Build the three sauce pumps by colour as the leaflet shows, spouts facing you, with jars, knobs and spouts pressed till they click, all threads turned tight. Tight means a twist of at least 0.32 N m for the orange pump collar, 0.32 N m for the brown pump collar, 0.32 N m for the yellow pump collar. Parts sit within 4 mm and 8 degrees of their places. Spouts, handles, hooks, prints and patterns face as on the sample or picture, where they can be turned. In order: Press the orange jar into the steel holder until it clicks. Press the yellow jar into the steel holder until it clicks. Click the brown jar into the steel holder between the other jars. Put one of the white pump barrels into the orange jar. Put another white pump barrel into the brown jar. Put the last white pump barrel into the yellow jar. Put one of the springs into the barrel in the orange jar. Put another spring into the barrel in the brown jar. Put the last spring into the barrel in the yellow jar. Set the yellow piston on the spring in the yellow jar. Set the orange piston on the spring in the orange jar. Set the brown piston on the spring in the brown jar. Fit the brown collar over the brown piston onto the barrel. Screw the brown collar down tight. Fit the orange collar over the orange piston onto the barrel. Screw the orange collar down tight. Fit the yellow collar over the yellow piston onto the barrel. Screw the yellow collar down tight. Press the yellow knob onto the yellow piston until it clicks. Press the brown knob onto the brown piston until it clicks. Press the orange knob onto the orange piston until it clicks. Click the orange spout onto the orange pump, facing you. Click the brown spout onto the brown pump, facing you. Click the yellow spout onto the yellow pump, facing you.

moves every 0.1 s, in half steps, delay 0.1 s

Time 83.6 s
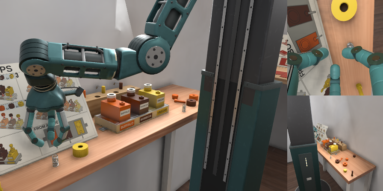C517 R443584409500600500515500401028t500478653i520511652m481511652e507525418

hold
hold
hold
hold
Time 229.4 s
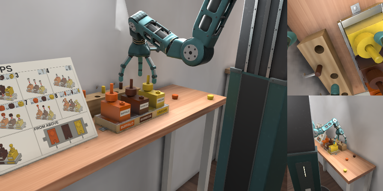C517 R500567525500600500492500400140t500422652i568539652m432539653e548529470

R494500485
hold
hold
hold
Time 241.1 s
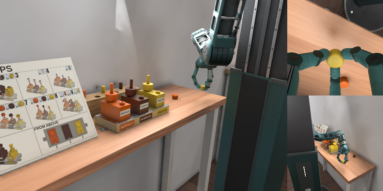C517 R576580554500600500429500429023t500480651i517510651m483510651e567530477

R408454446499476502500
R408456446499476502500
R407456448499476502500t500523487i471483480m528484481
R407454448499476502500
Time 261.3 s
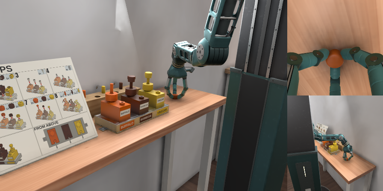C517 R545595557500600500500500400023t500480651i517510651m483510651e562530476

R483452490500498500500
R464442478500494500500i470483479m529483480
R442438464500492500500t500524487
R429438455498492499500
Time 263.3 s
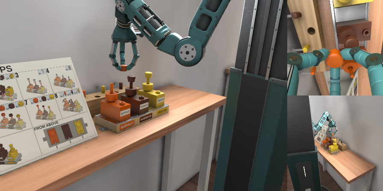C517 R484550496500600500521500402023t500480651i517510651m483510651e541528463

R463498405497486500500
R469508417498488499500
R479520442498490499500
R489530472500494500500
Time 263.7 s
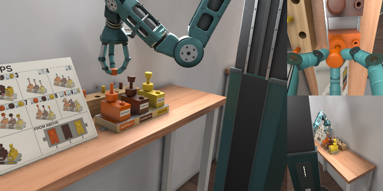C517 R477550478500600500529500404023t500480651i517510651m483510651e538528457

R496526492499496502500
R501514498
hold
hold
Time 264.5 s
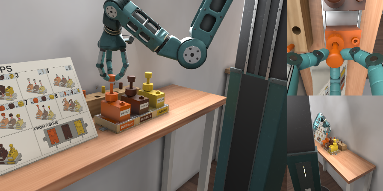C517 R477555475500600500531500405023t500480651i517510651m483510651e540529455

R500516500
R500516500
R500514500
hold
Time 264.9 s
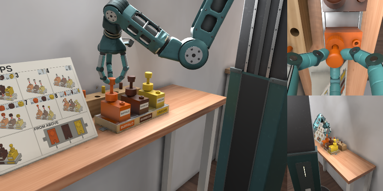C517 R477557476500600500532500405023t500480651i517510651m483510651e541529455

hold
R500500500
hold
R500502500
R500508500
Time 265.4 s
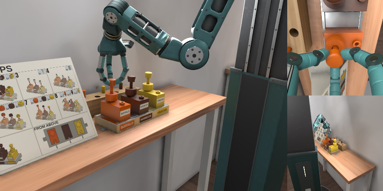C517 R477558476500600500531500405023t500480651i517510651m483510651e541529455

R500514500
R500518500
R501526498
R501528498
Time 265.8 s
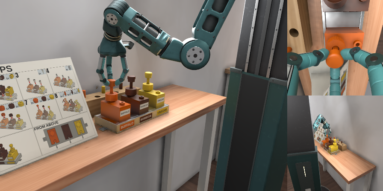C517 R477559476499600500532501405023t500480651i517510651m483510651e542529455

R501530498
R500532500t500526486i469482478m530482479
hold
Rt500526485i468482477m531482478
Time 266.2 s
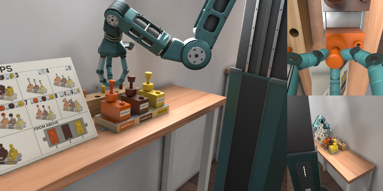C517 R476560476499600501531501405023t500480651i516510651m483510651e542529455

hold
R501526498t500521489i475486484m525486484
R501514498t500507497i491495496m509495496
R501502498t500499500i500500501m500500501
R500500500t500499500i501500500m499500500
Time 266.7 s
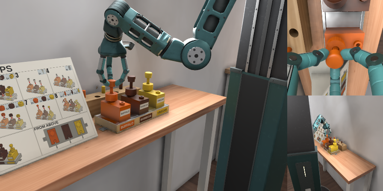C517 R477560476499600500531501405024t500479651i517510651m482510651e542529455

R500500500t500498500i501501500m499501500
Rt500498500m499501500
Rt500495500i505503500m496503500
Rt500494501i507504501m494504501
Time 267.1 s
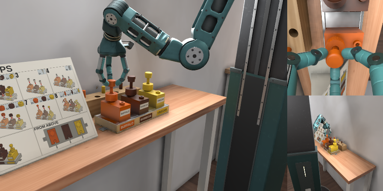C517 R477559476500600500532500405029t500477652i519511651m480511651e542529455

hold
Rm497502501
hold
R500496500t500503500i498499500m501499500
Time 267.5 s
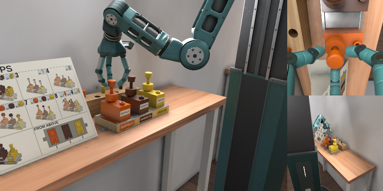C517 R477559476500600500532500405041t500471652i525514652m475515652e542529455

R501480498t500505500i496498500m504498500
R499464502t500505500
R490456507500504500500t500505500i496498500m504498500
R475460516500508500500t500504500i496498500m504498500
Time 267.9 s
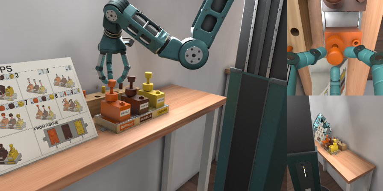C517 R477556476500600500532500405035t500475652i523513652m477513652e540529455

R452478531500510500500i496498500m504498500
R433498547500510500500t500506498i493496497m507496497
R419524555502510501500t500501500i499499500m501499500
R418544553502510504500m500500501
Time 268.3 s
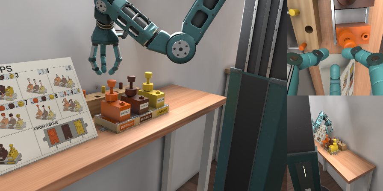C517 R468551481500600500526500403025t500480652i518510652m482511652e530524458

R424560545502510507500
R431566539506510509500
R448560526506508509500t500499500
R468546513504506508500
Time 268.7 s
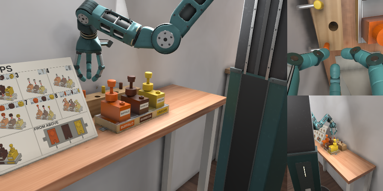C517 R452562491498600502519502402025t500480652i518510652m482511653e520518462

R486526505
hold
R500500500
hold
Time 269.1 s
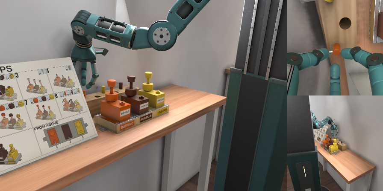C517 R448568493495600503516504401026t500479652i518510652m482511653e518517462

R500502500
R500510500502498501500
R501520498
R501534498500498500500
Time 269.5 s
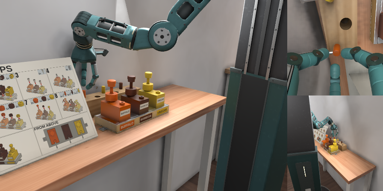C517 R448569493494600504517505402026t500479652i518510652m482511653e519517462

R500542500
R500536500
R500522500
hold
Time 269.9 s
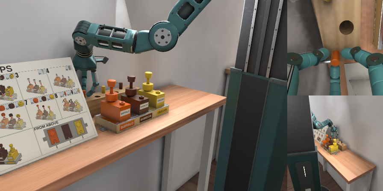C517 R448576493494600504517505402026t500479652i518510652m482511653e519517462

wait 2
R500500500
Rt500502500i498499500m503498500
Rt500505500i496498500m505497500
hold
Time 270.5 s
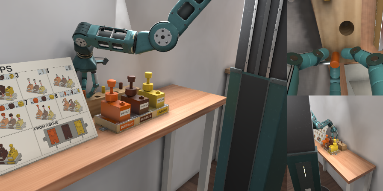C517 R448577493494600504517505402025t500479652i518510652m482510653e519517462

Rt500505500i496498500m505497499
Rt500501500i499500500m502499499
Rt500506497i491495496m509495495
Rt500513493i483490490m517490489
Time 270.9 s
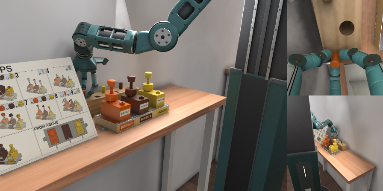C517 R448577493494600504517505402015t500485652i514508652m487507652e519517462

Rt500517491i478487486m522487486
Rt500518490i478487484m523487484
Ri477487484m523487484
Rm522487485
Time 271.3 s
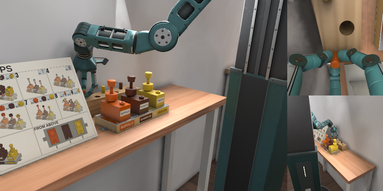C517 R448577493494600504517505402010t500487651i512507651m489506651e519517462

Rt500516491i478487485
hold
R500498500
R500484500
R501468498i479488486m521488486
R506450495501504498500
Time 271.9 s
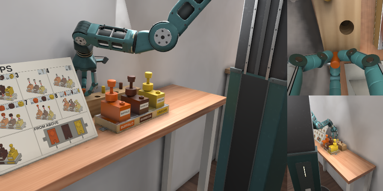C517 R448575493494600504517505402009t500487651i512507651m490506651e519517462

R514438491500508497500
R524426485498514496500
R529418484495518494500
R528414489493520492500
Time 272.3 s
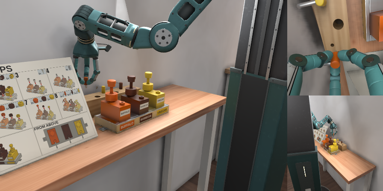C517 R451562491496600504510504401009t500487651i512507651m489506651e519518461

R522418497495518494500
R516434502496514495500
R509454504498510496500t500515492
R505476504
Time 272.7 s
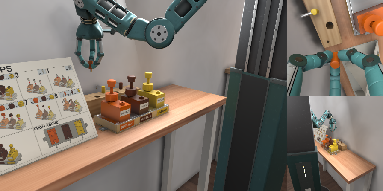C517 R456546490499600500499500400009t500487651i512507651m489506651e516515462

R502492501
hold
hold
B499500500
B492500500
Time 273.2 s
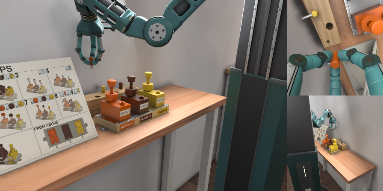C517 R456545490500600500497500400009t500487651i512507651m489506651e515514463

B479500500
B464500500
B451500501
B442500501
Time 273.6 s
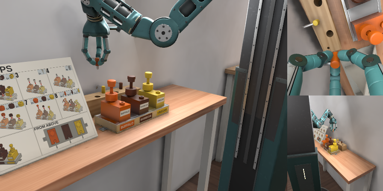C517 R463545494501600501497501400009t500487651i512507651m489506651e521514466

B437500501
B437500500
B441500500
B449500500
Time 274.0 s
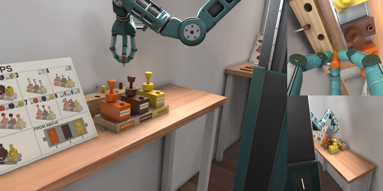C517 R487544507500600500498500400009t500487651i512507651m489506651e543514478

B461500500
R497500498 B476500500
hold
hold
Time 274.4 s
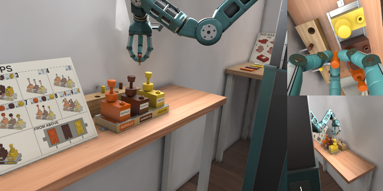C517 R501544515500600500498500400009t500487651i512507651m489506651e558514486

hold
hold
hold
hold
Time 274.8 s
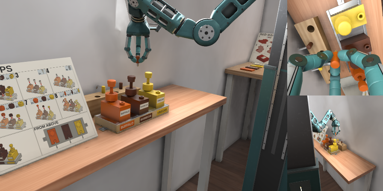C517 R498545513501600501498501400009t500487651i512507651m489506651e558514486

R500500500500504500500
R489508494500510500500
R476516489500520500500
R468522486500530500500
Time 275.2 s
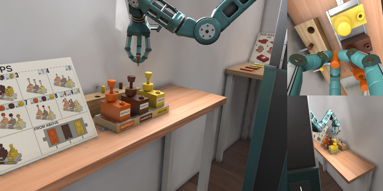C517 R498545513500600500493500400009t500487651i512507651m489506651e557513486

R466522485499536502500
R466524485499538502500
R465524484499540502500
R464524481499540502500
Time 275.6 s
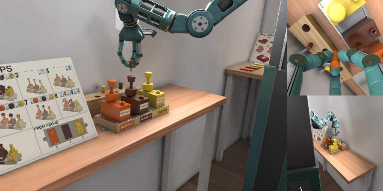C517 R491550510500600500468500405009t500487651i512507651m489506651e550507485

R467522481499540502500
R471520478499540504500
R477514480499540504500
R480512480498540506500
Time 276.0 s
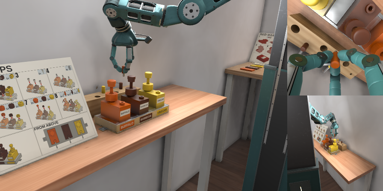C517 R484555505498600499440498420009t500487651i512507651m489506651e540495485

R483508480497540508500
R484506478498540509500
R486504479498538509500
R484504478496538509500
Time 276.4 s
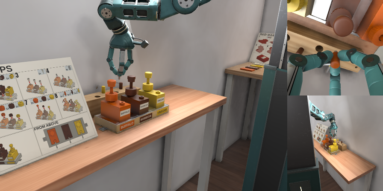C517 R481557502493600499422494437009t500487651i512507651m489506651e537489485

R487504478494538511500
R484502478496538512500
R486502479496538512500
R483500480494538511500
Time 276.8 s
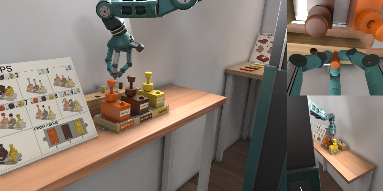C517 R477557497485599500409486460009t500487651i512507651m489506651e535486484

R484498478494538511500
R481494478494538511500
R482494477494538508500
R484490478492540507500
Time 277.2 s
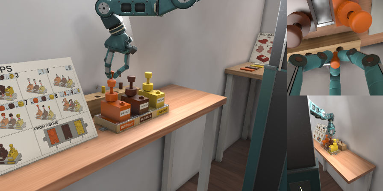C517 R474557493478597501403478487009t500487651i512507651m489506651e535485484

R485486476494540505500
R485486476494538505500
R486480475492538504500
R489480474492538501500
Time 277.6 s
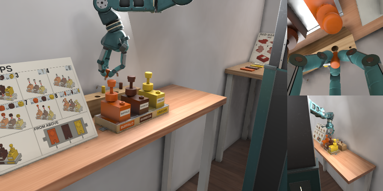C517 R471554488475597503404474515009t500487651i512507651m489506651e533482483

R492480471491540498500
R494480468492540497500
R499482464492538494500
R501484461490536493500
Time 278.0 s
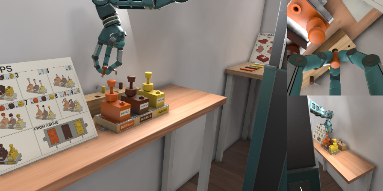C517 R469550482477597505412477542009t500487651i512507651m489506651e532480483

R507488460490538490500
R511490458491538488500
R515494459492538487500
R519500462492536487500
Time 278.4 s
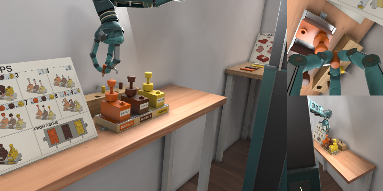C517 R471547473485599504426486565009t500487651i512507651m489506651e532479481

R522508467492536487500
R526512472494536488500
R536520479495538486500
R541526485497538488500
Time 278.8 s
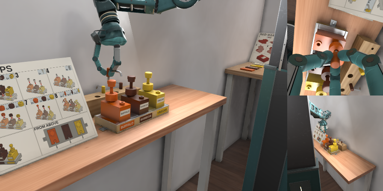C517 R476549467495600502444496583009t500487651i512507651m489506651e534485479

R546532495497538490500
R548536503498538493500
R541540508498534496500
R527544510498528499500
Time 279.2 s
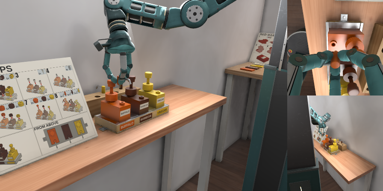C517 R486556466502600500468500595009t500487651i512507651m489506651e543500480

R512546507500516500500
R503544502
R500528500
R500512500500500500500
